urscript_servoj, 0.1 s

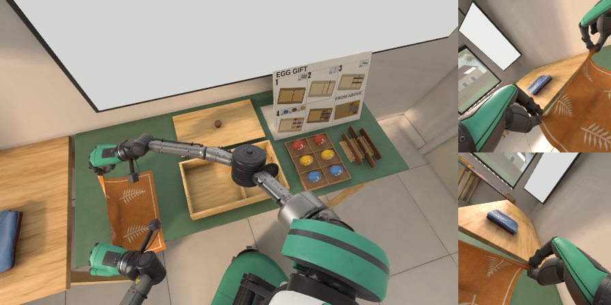R joints 71 33 -63 54 98 -28 -37, 751 -187 141, 39 24 -89, 75 48 46, 0, tips 14 36 125, 24 47 125, 9 50 127, -10 43 56, -22 42 51. L joints 103 15 -117 101 30 -87 119, 566 14 140, 43 12 -89, -86 -25 -45, 0, tips 14 -38 125, 25 -49 125, 7 -50 127, -10 -43 56, -22 -42 51. Torso joints 254. Base. Camera 217 -86 909, 19 -42 -89, -90 -43 1
servoj([1.2424, 0.5828, -1.0978, 0.9388, 1.7155, -0.4830, -0.6429]) # right
rq_move(255) # right
set_thumb([0.014, 0.036, 0.125]) # right
set_index([0.024, 0.047, 0.125]) # right
set_middle([0.009, 0.050, 0.127]) # right
set_ring([-0.010, 0.043, 0.056]) # right
set_little([-0.022, 0.042, 0.051]) # right
servoj([1.8003, 0.2536, -2.0499, 1.7685, 0.5175, -1.5246, 2.0742]) # left
rq_move(255) # left
set_thumb([0.014, -0.038, 0.125]) # left
set_index([0.025, -0.049, 0.125]) # left
set_middle([0.007, -0.050, 0.127]) # left
set_ring([-0.010, -0.043, 0.056]) # left
set_little([-0.022, -0.042, 0.051]) # left
set_torso([0.254])
set_base([0.000, 0.000, 0.0000])

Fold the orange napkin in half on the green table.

servoj([1.1911, 0.6794, -1.0890, 1.0588, 1.7117, -0.4686, -0.6173]) # right
set_thumb([0.016, 0.052, 0.120]) # right
set_index([0.022, 0.041, 0.122]) # right
set_middle([0.006, 0.041, 0.122]) # right
set_ring([-0.010, 0.044, 0.055]) # right
set_little([-0.021, 0.041, 0.051]) # right
servoj([1.7715, 0.2035, -2.0360, 1.7814, 0.5170, -1.5881, 2.1008]) # left
set_thumb([0.016, -0.054, 0.120]) # left
set_index([0.022, -0.041, 0.123]) # left
set_middle([0.005, -0.041, 0.122]) # left
set_ring([-0.010, -0.044, 0.055]) # left
set_little([-0.021, -0.041, 0.052]) # left
set_base([0.000, 0.000, -0.0002])
